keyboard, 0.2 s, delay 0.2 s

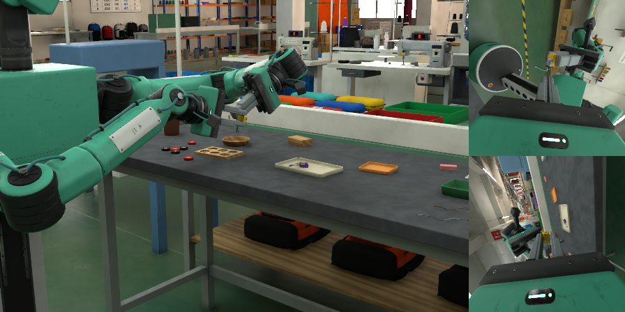R 9 255 1408, 75 27 60, -21 96 -17, 16. L 2 252 1461, -68 49 -54, -39 -87 -30, 2. Camera 458, 0 24 97, 100 1 0

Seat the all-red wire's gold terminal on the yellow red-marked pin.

R> x16 L> d2 s4 x2
